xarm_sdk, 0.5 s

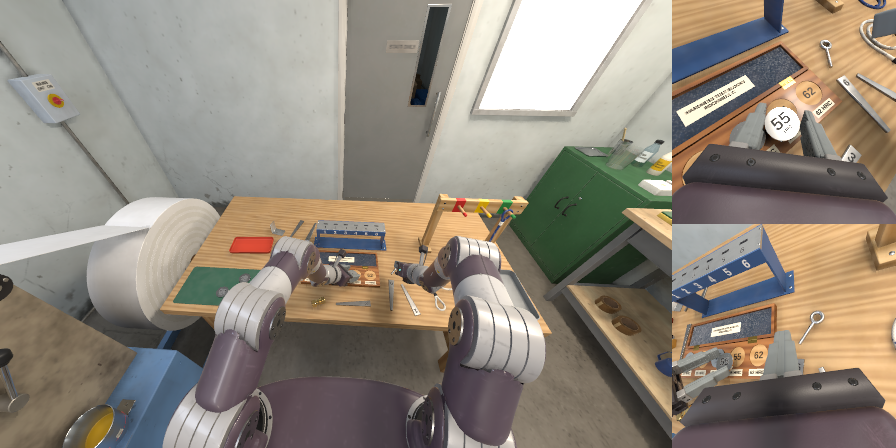R 589 -230 955, 73 24 -64, 10 -96 -26, 0. L 581 -45 902, 51 -57 -65, -75 -66 0, 49. Base. Camera 27 2 1706, 73 3 -69, 4 -100 0
right.set_servo_cartesian([589.5, -230.0, 955.4, -158.0, -46.4, -10.6])
right.set_gripper_position(0)
left.set_servo_cartesian([581.0, -45.1, 901.6, -179.6, -49.7, -48.7])
left.set_gripper_position(444)
base.move(0.0, 0.0, 0.0)

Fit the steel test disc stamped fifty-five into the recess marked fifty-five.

right.set_servo_cartesian([589.5, -230.1, 955.4, -157.9, -46.4, -10.6])
left.set_servo_cartesian([595.0, -59.6, 888.4, -179.7, -43.7, -48.5])
left.set_gripper_position(354)
base.move(-0.1, -0.1, 0.0)
